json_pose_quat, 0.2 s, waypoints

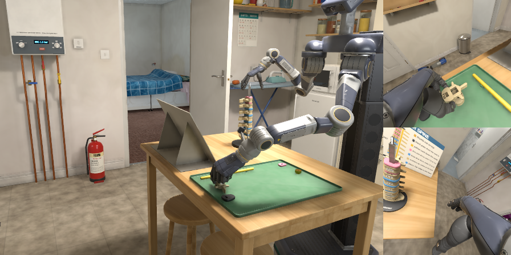R 352 -421 1038, 0 0 -100, 100 0 0, 96, tips 15 -12 123, 21 106 124, 4 106 125, -13 107 122, -28 104 102. L 652 381 783, 7 -40 -92, -97 -23 3, 19, tips 15 -23 124, 15 -70 125, 6 -44 70, -10 -40 62, -21 -40 56. Base. Camera 822 1497 1275, -5 -97 -25, -100 5 1
{"right": {"position": [0.352, -0.421, 1.038], "rotation": [0.001, -0.707, -0.707, 0.001], "gripper": 0.096, "thumb": [0.015, -0.012, 0.123], "index": [0.021, 0.106, 0.124], "middle": [0.004, 0.106, 0.125], "ring": [-0.013, 0.107, 0.122], "little": [-0.028, 0.104, 0.102]}, "left": {"position": [0.652, 0.381, 0.783], "rotation": [0.138, 0.771, -0.603, 0.152], "gripper": 0.019, "thumb": [0.015, -0.023, 0.124], "index": [0.015, -0.070, 0.125], "middle": [0.006, -0.044, 0.070], "ring": [-0.010, -0.040, 0.062], "little": [-0.021, -0.040, 0.056]}, "base": [0.000, 0.000, 0.000]}

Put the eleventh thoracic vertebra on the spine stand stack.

{"right": {"position": [0.352, -0.421, 1.039], "rotation": [0.001, -0.707, -0.707, 0.000]}, "left": {"position": [0.649, 0.380, 0.809], "rotation": [0.140, 0.762, -0.614, 0.150], "gripper": 0.005, "thumb": [0.016, -0.039, 0.120], "index": [0.017, -0.053, 0.121], "middle": [0.006, -0.044, 0.067], "ring": [-0.010, -0.040, 0.059], "little": [-0.021, -0.040, 0.054]}}
